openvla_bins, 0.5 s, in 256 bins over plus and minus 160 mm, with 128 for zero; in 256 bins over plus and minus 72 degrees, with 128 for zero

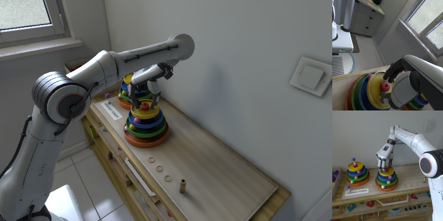R -90 -27 839, -1 78 62, -97 -15 17, 43, tips 21 35 177, 34 98 178, 9 99 178, -14 57 94, -30 55 84. Base. Camera 663, 2 -79 -61

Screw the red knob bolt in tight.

128 128 128 128 128 128 59 128 132 128 128 123 128 128 123 128 128 128 128 128 128 128 128 128 128
